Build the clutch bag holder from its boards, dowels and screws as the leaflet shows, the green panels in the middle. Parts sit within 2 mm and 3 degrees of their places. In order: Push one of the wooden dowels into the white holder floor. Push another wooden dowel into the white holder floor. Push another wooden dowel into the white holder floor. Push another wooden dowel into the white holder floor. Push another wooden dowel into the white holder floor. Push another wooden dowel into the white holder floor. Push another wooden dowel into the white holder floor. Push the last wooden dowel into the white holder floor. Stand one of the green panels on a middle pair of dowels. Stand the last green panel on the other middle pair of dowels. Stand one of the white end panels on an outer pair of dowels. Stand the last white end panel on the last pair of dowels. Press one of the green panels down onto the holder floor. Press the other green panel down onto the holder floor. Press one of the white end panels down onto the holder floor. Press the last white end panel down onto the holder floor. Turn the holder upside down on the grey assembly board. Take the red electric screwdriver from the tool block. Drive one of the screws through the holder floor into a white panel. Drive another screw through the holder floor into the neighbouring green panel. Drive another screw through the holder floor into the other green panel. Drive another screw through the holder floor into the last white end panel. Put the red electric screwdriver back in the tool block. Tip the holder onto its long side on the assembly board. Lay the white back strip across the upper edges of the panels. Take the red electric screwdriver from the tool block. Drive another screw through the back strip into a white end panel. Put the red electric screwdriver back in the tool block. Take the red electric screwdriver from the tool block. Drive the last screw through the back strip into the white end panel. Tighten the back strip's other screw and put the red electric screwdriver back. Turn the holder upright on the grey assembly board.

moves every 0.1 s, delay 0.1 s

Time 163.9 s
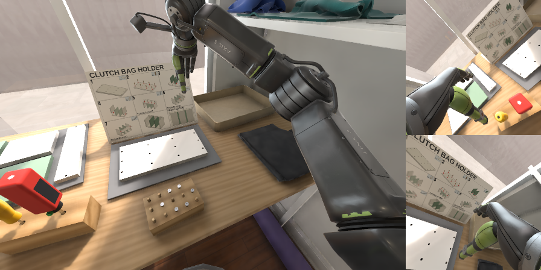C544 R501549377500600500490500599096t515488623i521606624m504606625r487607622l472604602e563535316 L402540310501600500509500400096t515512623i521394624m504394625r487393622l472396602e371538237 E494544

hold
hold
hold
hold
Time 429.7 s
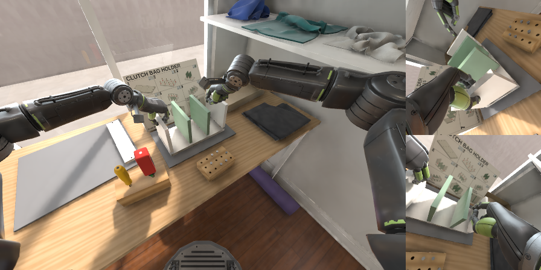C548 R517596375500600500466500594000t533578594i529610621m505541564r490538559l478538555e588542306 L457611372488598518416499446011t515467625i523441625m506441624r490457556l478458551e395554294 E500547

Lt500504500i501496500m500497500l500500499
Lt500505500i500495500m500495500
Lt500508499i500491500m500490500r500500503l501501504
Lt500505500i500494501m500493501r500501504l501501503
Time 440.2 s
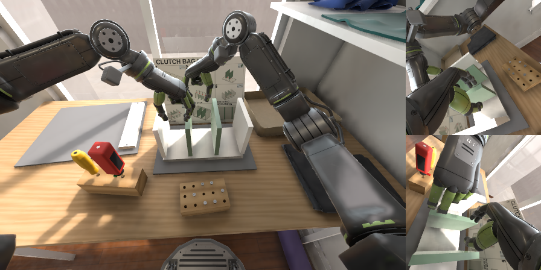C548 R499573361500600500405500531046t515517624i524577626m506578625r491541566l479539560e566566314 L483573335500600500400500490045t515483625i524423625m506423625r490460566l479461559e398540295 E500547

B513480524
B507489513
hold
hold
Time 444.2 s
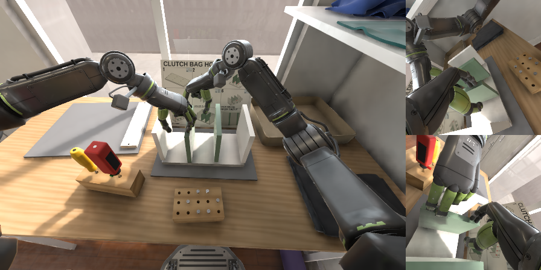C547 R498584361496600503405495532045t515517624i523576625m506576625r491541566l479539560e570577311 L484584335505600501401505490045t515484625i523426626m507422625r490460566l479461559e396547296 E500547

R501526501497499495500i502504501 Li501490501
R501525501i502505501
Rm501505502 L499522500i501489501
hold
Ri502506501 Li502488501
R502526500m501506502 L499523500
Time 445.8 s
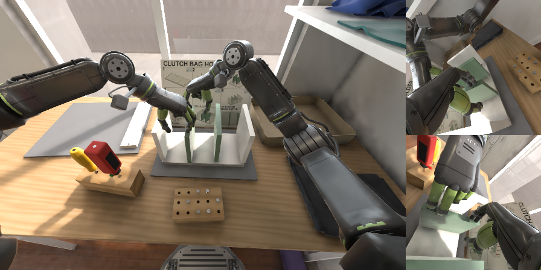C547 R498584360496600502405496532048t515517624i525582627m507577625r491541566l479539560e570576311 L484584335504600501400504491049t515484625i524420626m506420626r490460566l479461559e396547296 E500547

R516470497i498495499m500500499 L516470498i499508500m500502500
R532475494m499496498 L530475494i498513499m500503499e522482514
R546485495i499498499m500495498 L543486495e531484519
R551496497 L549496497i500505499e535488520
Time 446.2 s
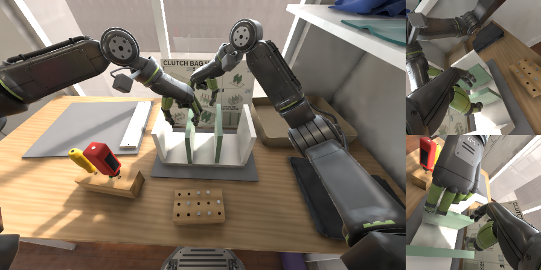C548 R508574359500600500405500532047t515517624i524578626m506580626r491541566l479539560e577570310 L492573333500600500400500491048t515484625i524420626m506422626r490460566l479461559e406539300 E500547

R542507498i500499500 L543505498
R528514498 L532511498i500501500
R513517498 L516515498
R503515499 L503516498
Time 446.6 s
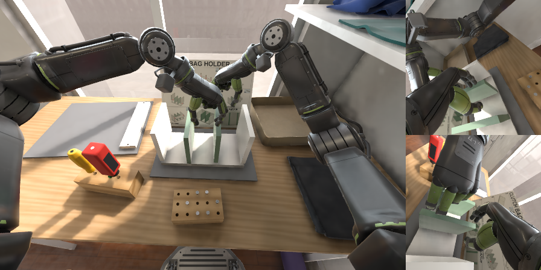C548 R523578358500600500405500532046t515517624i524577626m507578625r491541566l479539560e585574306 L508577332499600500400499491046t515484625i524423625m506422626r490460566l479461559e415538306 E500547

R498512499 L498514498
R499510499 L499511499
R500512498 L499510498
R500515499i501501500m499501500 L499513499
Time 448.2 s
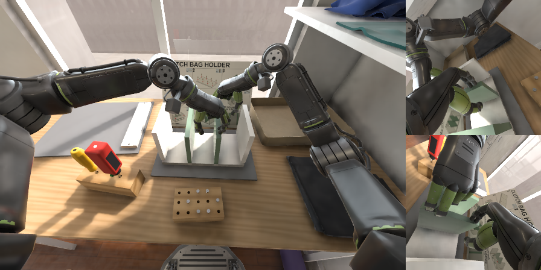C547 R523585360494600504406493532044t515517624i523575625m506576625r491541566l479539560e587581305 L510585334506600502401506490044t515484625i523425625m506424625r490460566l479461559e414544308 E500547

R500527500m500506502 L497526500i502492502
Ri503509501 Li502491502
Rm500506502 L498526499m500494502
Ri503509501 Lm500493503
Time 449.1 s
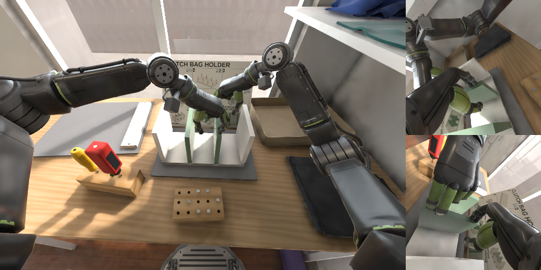C547 R524585360496600503405495532046t515517624i524577626m506578626r491541566l479539560e587580305 L509584334505600501401505490046t515484625i524424626m507421626r490460566l479461559e414544308 E500547

R499488499498500498500i501504500 L500498499i502490500m499496501
R502485499500500505500i498495499 L501490499i500498499
R503488498501500512500i497493499m500496499 L502482498i499507499m499498501
R504493497501500516500i498494499m500495499 L504479496i499508499m500504499
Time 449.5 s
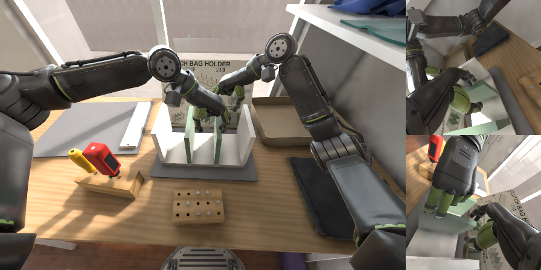C548 R524580358489599501406489532050t515517624i525581626m506582627r491541566l479539560e587579303 L509580332501600500400501491051t515484625i525417626m506417627r490460566l479461559e415540306 E500547

R504494497501500517500m500495499 L507481497i499505499m500505498e508487501
R504494498500500517500m500498499 L514486498
R506494499500500518500 L522490499
R513493499501500518500 L529494498
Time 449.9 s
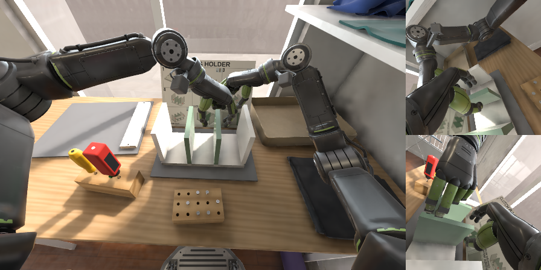C548 R525578358467594502411468532046t515517624i524578626m506578625r491541566l479539560e590585300 L514575332500600500400500491046t515484625i524422625m506422625r490460566l479461559e419537307 E500547

R523491498501501517500 L534496497
R536492497500501512500 L533500497e530495507
R544497497500500506500 L529503497
R541508497500499500500 L522506498
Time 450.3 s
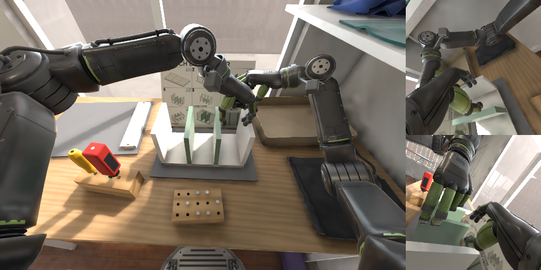C548 R539575357447585503420449532046t515517624i524578626m506578625r491541566l479539560e596591293 L529574331499600500400499491046t515484625i524422625m506422625r490460566l479461559e433534311 E500547

R532517497500499495500 L516509498
R518520498500500494500 L508512499
R506518499499500495500 L502512499
R500511499 L499507498
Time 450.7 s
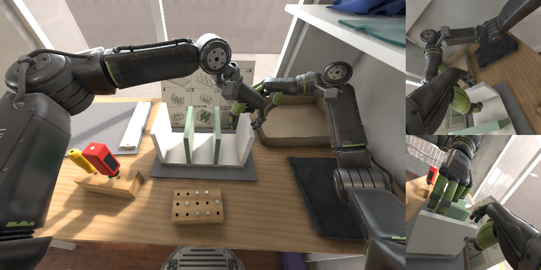C548 R548582357452587503417453532046t515517624i524578626m506578625r491541566l479539560e600592289 L534579331499600500400499491046t515484625i524422625m506422625r490460566l479461559e437536312 E500547

hold
hold
hold
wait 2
R497499499 L497499499
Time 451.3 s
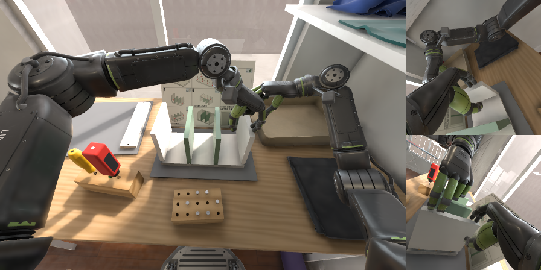C548 R549584357453588502417455532046t515517624i524578626m506578625r491541566l479539560e601592289 L534580331500600500400500491046t515484625i524422625m506422625r490460566l479461559e437537312 E500547

R496498499
hold
R499499499
hold
L499500499
R499501499 L499503499
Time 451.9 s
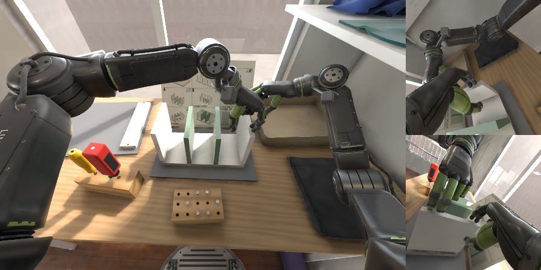C548 R548584357453588502417455532046t515517624i524578626m506578625r491541566l479539560e600592289 L534580331500600500400500491046t515484625i524422625m506422625r490460566l479461559e437537312 E500547

R499505499 L499507499
R499507499 L499509499
R499509499 L498511499
R499512499 L498515500
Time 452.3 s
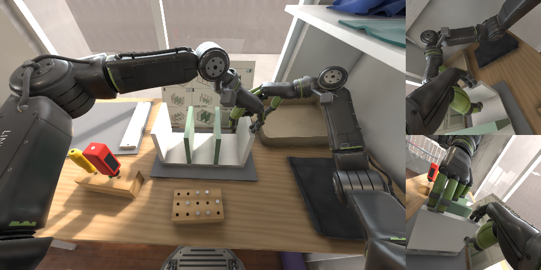C548 R548585357452588503417454532047t515517624i524578626m506579625r491541566l479539560e601593289 L534581331501600500400501491045t515484625i524424625m506423625r490460566l479461559e437538313 E500547

R499513499m500498501 L498518500i500499501m501499501e501505501
R498514500m500497501 L498520500e502505501
R498516500m500496502 L497523499e501506501
R498518500m500495502 L497526499i500496502m501497502
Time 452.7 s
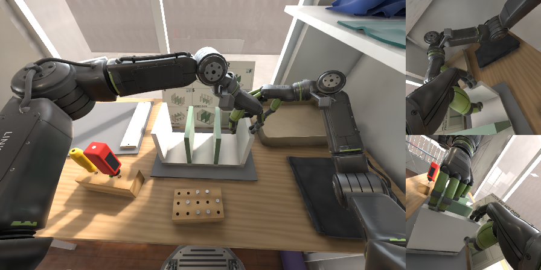C547 R549587358451587504418453531048t515517624i524578626m506581624r491541566l479539560e601595289 L535583332503600501401503491044t515484625i524425624m506425624r490460566l479461559e436539314 E500547

R498519500m500494502 L497528500m501496502
R497519500m500493502 L496528500i500495502
Rm500492502 Li500494502m500495502
Rm500491502 Li500493502m500494502
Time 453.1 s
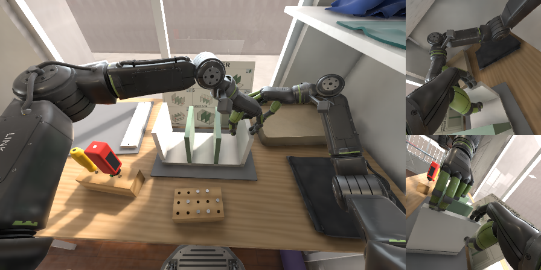C547 R549588358450587506418451531048t515517624i524578626m506581625r491541566l479539560e601596288 L535584333506600501401506490043t515484625i523426624m507425624r490460566l479461559e436541314 E500547

Lm500494503
R497517501m500490502 Li501492503
R497519501m500489502 Lm500494503
R497522501 Li501492502m500493503
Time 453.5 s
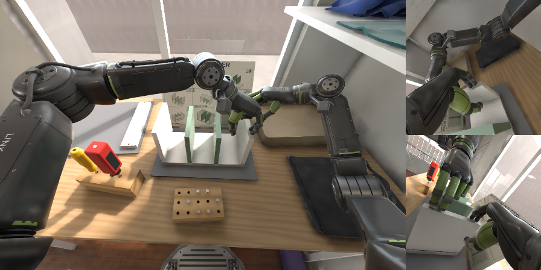C547 R549588359450586506419451531047t515517624i524578626m506580625r491541566l479539560e601596288 L535584333506600501401506490044t515484625i523425625m506424625r490460566l479461559e436541314 E500547

R497524501m500489501 Li501492501
R497526500 Li501492501
R497529500m500488501 Li501491501
R497530500 Lm501494502
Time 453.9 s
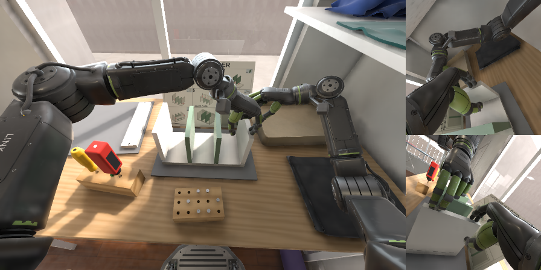C547 R549589359449586507419450531047t515517624i524578626m506580625r491541566l479539560e601597288 L535584333506600501401506490045t515484625i523424626m506423626r490460566l479461559e436541315 E500547

Rm500486501 L499525500i502491501
R496528501m500484501
Ri499499500m500483501
R496528500m499482501 Lm500494501
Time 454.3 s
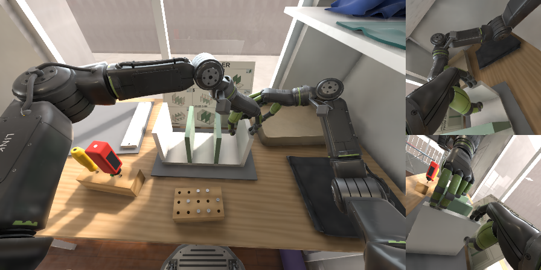C547 R549589359448585508420448530048t515517624i524578626m507582625r491541566l479539560e601597288 L534585334506600501401506490046t515483625i524423626m507423626r490460566l479461559e436541315 E500547

hold
R496529500m499481501 L499526500i501491500
R496530500m499480500 L499527500
Ri500499499m499479500
Rm500478500 Li502492501m500496502
R496530501m500477500 Li502492502
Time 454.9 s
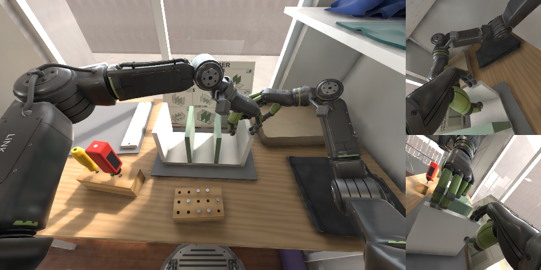C547 R549589360447585509420448530047t515517624i523577625m507582626r491541566l479539560e601598288 L535585334506600502401506490046t515484625i524423625m506422625r490460566l479461559e436542315 E500547

Rm500477499
R496530500i500501501m499476499
R496523500m499476498 L499519500m500497503
R496513500m498475498 L499510500
R496502500 L500500500
R498491499495499494500m499478496 L500490500i500497501
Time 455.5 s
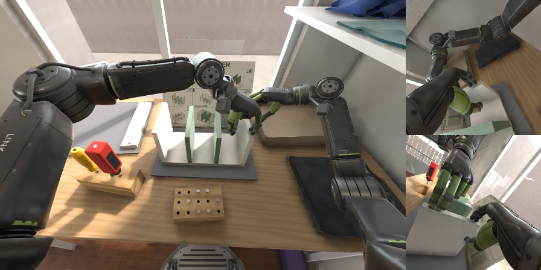C547 R549588359448585507420449530046t515517624i523578626m507578627r491541566l479539560e601597288 L534584333505600501401505491048t515484625i524420626m507420626r490460566l479461559e436541314 E500547

R497482498497500497500 L497481500i499505499m500499501
R492474498498500500500m500491497e500486509 L493475498i499507499m500502499e498484496
R477473498499499502500m500509501 L482478497i499505499m500504498
R462480499500500502500m500515502 L471485498
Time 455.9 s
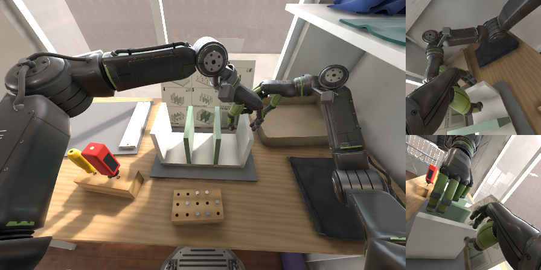C548 R546581357450587503418452532036t515517624i523578626m506557623r491541566l479539560e600592289 L532578331500600500400500491049t515484625i524420626m507420627r490460566l479461559e435536311 E500547

R451488501500500498500m500514502 L461493501
R449493502500500493500m500511501 L456498502
R454495501500500489500 L454499502e463505488
R461496500500500485500 L454498501e464504486
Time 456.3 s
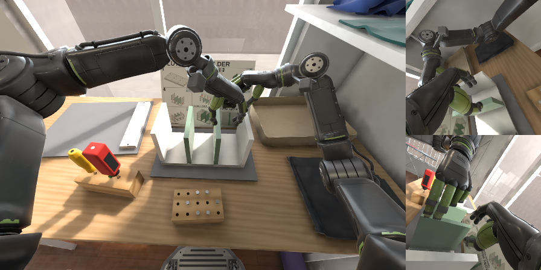C548 R526575358455589502415457532045t515517624i523578626m506575625r491541566l479539560e590587298 L515574332500600500400500491046t515484625i524422626m507423626r490460566l479461559e419536307 E500547

R465495500500500483500 L454498500e465505484
R465495501499501482500 L453499501
R465495501499501482500 L453500501
R464495501500500483500 L453499501
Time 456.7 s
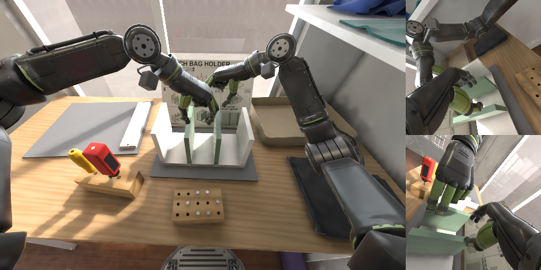C548 R511574359480598500407481533046t515517624i523578626m506577625r491541566l479539560e579575308 L494573333500600500400500491046t515484625i524422626m507423626r490460566l479461559e403539299 E500547

R459496501500500486500 L454499501
R452497501500500490500 L454499501e475505479
R449499501500500494500 L455500501e478503479
R449500500 L457500501
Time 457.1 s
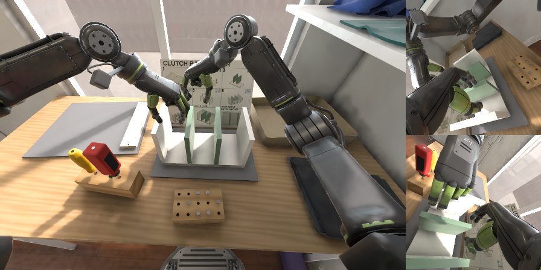C548 R492573360499600499405500532046t515517624i523578626m506577625r491541566l479539560e561565313 L474573334501600500400501491046t515484625i524422626m507423626r490460566l479461559e391542289 E500547

R455503500e468486501 L463504501
R464507501e479486500 L471508501
R479513501e492492500 L483512500
R492517500e502500500 L494514499
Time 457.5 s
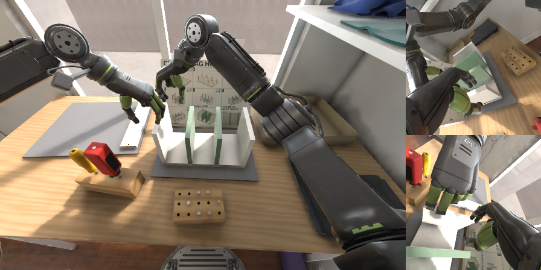C548 R474575361501600499405501532046t515517624i523578626m506577625r491541566l479539560e551559313 L459576335501600500400501491046t515484625i524422626m507423626r490460566l479461559e386546283 E500547

R500511500e504502500 L500510499
R501504499
hold
hold
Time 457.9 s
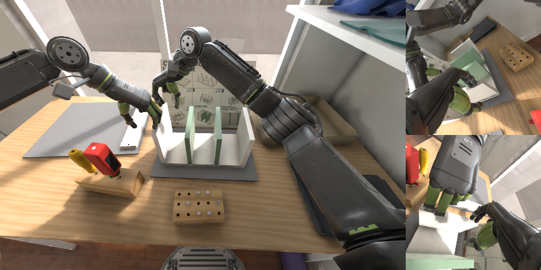C548 R473580361500600500406500533046t515517624i523578626m506577625r491541566l479539560e552560313 L458580335500600500400500491046t515484625i524422626m507423626r490460566l479461559e385547282 E500547

R501499498
hold
L502499499
L503499499
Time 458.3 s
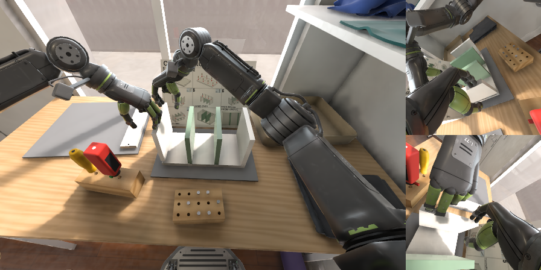C548 R473580361500600500405500533046t515517624i523578626m506577625r491541566l479539560e552560313 L458580335500600500400500491046t515484625i524422626m507423626r490460566l479461559e385547282 E500547

L503499499
hold
hold
R501503499 L501503499
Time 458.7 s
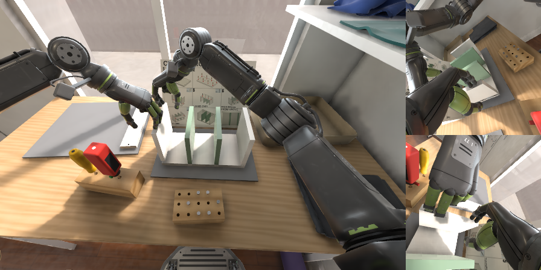C548 R473580361500600500405500533046t515517624i523578626m506577625r491541566l479539560e552560313 L459580335500600500400500491046t515484625i524422626m507423626r490460566l479461559e385547282 E500547

R501508499 L501507499
R501510499 L501510499
R502511499 L500513499
R502514500m501502501 L499516500
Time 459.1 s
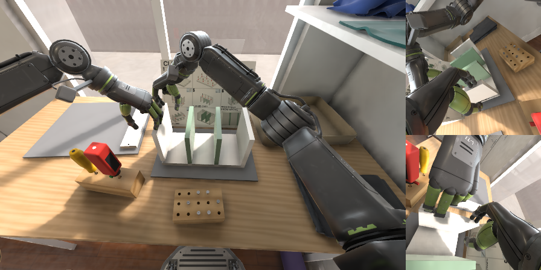C548 R472582361499600501405499533045t515517624i523578626m506576624r491541566l479539560e553562314 L459582335502600501400502491045t515484625i524423625m507424625r490460566l479461559e385548283 E500547

R502516500 L499518500
R502518500m501502502 L499521500499500503500m500498501
R503521500m501503503 L499524500
R503523500i501500500 L499526500m499496501
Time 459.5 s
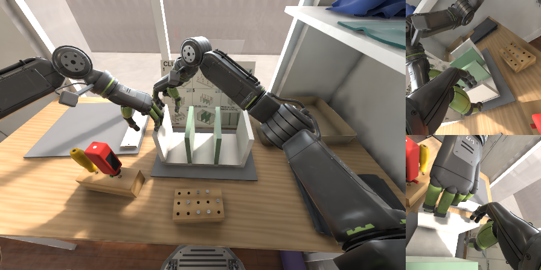C547 R472584362498600502406497533045t515517624i523577626m506576623r491541566l479539560e553564314 L459584336504600501400504491044t515484625i524425624m506425624r490460566l479461559e384550283 E500547

R503524500m501503504 L498528500i500497502
R503523500 Li500496502m500494502
R503522501 L497525501i501495502
Rm502504505 Lm500494502
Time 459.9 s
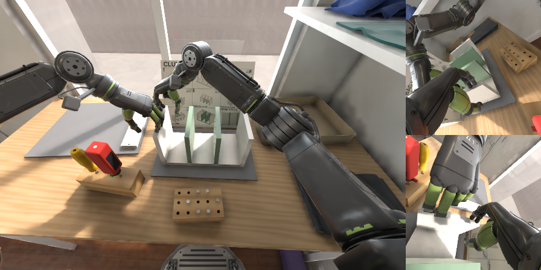C547 R472586363496600503406495533045t515517624i524577625m506575622r491541566l479539560e554566315 L459585337505600502401505491043t515484625i523425624m506425624r490460566l479461559e384551283 E500547

Li501494503m500493503
R503522500m502505506
R503524500 Li501494503m500493503
R503526500i499500500m502506507 Li501493502m501493502
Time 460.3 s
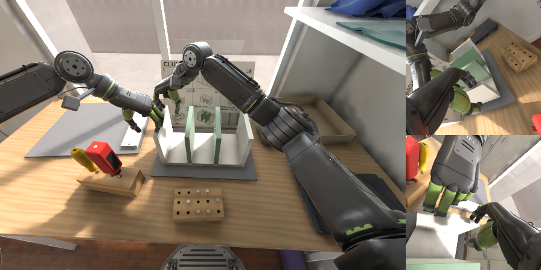C547 R472586363496600504406495533044t515517624i524577625m506575623r491541566l479539560e554566315 L459585337506600502401506491044t515484625i524425625m506424625r490460566l479461559e384551283 E500547

R503528500m502508507 L499525501
R504530500m502509507
R504530500 Li500493502
Rm502510508
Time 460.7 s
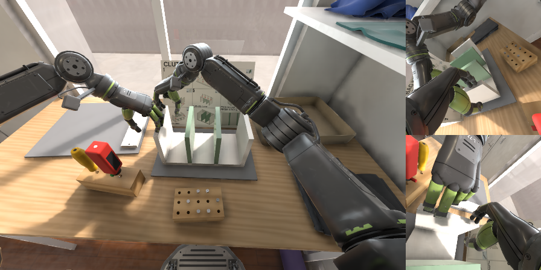C547 R471586363495600505406494533044t515517624i523577625m506573622r491541566l479539560e554566315 L459585337506600502401506491045t515484625i524424626m506422625r490460566l479461559e384551284 E500547

R504530499m502511508 Li500492501
hold
R504529499 L499524501
R504522499m502512508 L499517500i500491501m500497502
R504512499i501501500 L499508501
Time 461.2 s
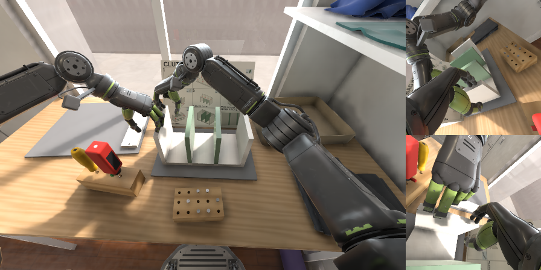C547 R472586363495600505406494533044t515517624i523577625m506573623r491541566l479539560e554567315 L459585337506600502401506491046t515483625i524424625m506420625r490460566l479461559e384551284 E500547

R504496500m502512507 L500493501i501491501m500499502
R504481499m501512505 L499477501m500500501
R509471498i500499500m501511502 L491469500i500502500m500502500e501484499
R519468496m499499498 L481472498i500507499m500503499
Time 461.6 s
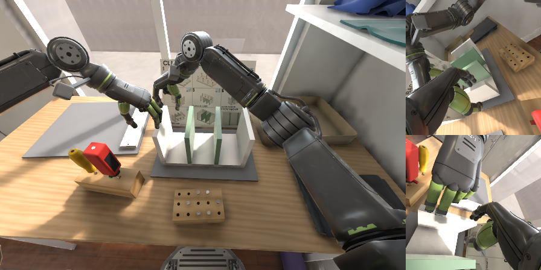C548 R473580361499600500406499533050t515517624i524578625m508586630r491541566l479539560e553562313 L458578335501600500400501491051t515484625i524415627m506419627r490460566l479461559e385548282 E500547

R531475495m499494497e522489501 L472479497m500503499
R537484496m499493497e528496500 L468486499m500502499
R532491498m499494497e524499499 L472492501m500501499
R522494499 L480495501
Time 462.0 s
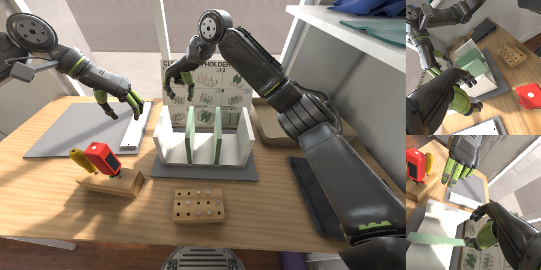C548 R487571360500600500406500533047t515517624i524577625m507579626r491541566l479539560e564557314 L444570336500600500400501491046t515484625i524422626m506423626r490460566l479461559e382545277 E500547

R512496499 L490496500
R504498498
hold
hold
hold
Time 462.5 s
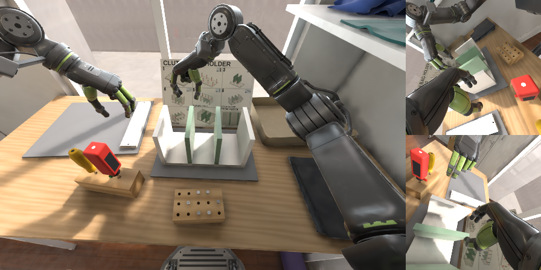C548 R490570360500600500405500533046t515517624i524577625m506577625r491541566l479539560e566557313 L441569336500600500400500491046t515484625i524422626m506423625r490460566l479461559e382545277 E500547

hold
R502500499
R503500499
hold
hold
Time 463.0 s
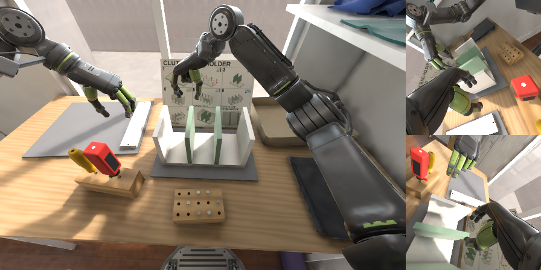C548 R491570360500600500405500533046t515517624i524577625m506577625r491541566l479539560e566557313 L441569336500600500400500491046t515484625i524422626m506423625r490460566l479461559e382545277 E500547

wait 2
Le501509504
Le503516508
Le503517507
Le504517508
